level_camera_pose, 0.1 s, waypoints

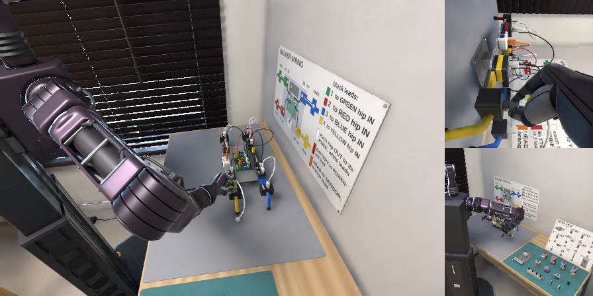R -2 538 485, 77 59 22, -1 -34 94, 1, tips 10 29 104, 13 49 106, 5 38 52, -9 36 47, -18 35 43. Base. Camera 646, -5 60 80, 100 8 0
R500634371577559522499466594001t500500500i500500500m500500500r500500500l500500500 B500500500

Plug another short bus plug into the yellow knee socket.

R500636372577559524501462592000t508520492i505478490r500499501l501499501
